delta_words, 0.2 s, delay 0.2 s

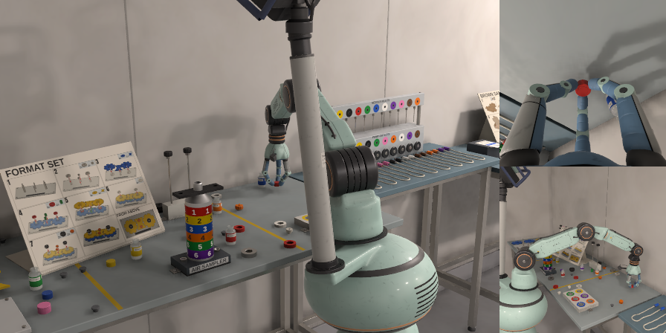R 88 654 2093, 0 100 0, -76 0 65, 20, tips 0 -17 146, 16 9 146, -16 9 146. Base. Camera 1539, -1 27 96, 100 2 0

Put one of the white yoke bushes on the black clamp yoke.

R left 6 down 19 near 1 tipaway 0 close 15t500505498i493496496m507497496 B500500500
